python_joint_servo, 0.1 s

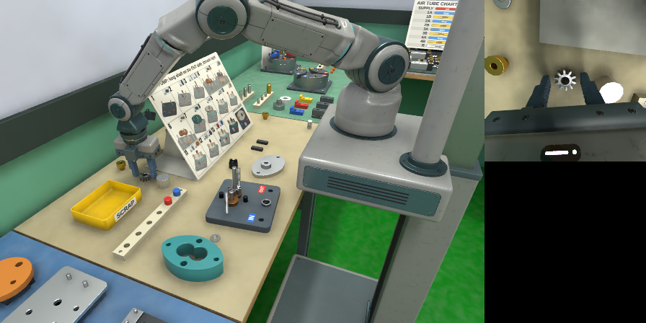R joints -40 65 -27 80 27 43 85, 616 217 22, 3 -10 -99, -98 -20 0, 46. Torso joints 614. Base. Camera 33 831 550, 35 -78 -52, -92 -40 0
arm.servo_j([-0.697, 1.130, -0.468, 1.397, 0.480, 0.746, 1.482])
arm.gripper.move(0.046)
torso.move(0.614)
base.move(0.000, 0.000, 0.000)

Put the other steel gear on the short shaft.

arm.gripper.move(0.040)
